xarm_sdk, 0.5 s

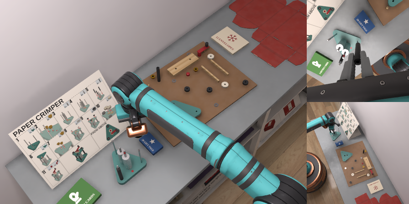R 554 268 255, 0 -1 -100, -14 -99 1, 13. Camera -152 376 1403, 55 -14 -82, -34 -94 -7
arm.set_servo_cartesian([553.5, 267.7, 255.0, 179.7, -0.3, -8.3])
arm.set_gripper_position(100)

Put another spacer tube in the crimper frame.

arm.set_servo_cartesian([520.6, 282.5, 257.5, 179.9, 0.2, -8.2])
arm.set_gripper_position(0)
